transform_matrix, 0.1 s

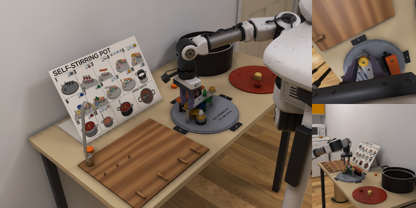R 632 67 102, 0 0 -100, 100 -8 0, 33. Base. Camera -193 831 835, 67 -50 -54, -63 -78 -6
matrix: 0.081 0.997 0.001 0.632 0.997 -0.081 -0.001 0.067 -0.001 0.002 -1.000 0.102; gripper: 0.033
base: 0.000 0.000 0.000

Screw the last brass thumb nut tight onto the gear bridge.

matrix: 0.046 0.999 0.001 0.631 0.999 -0.046 -0.001 0.067 -0.001 0.002 -1.000 0.102
